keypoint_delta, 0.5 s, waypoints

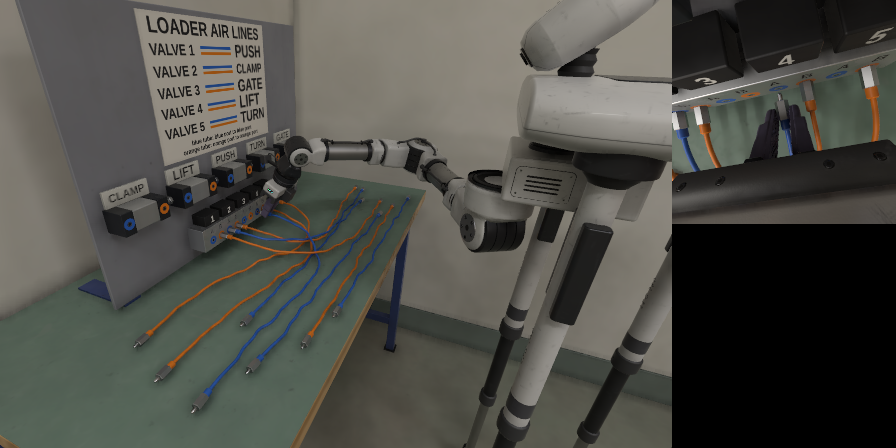R -196 432 961, -45 87 19, 39 0 92, 14. Base. Camera 503, 1 44 90, 100 -2 0

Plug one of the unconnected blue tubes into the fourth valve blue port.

R487501506505501513494501487 B500500500
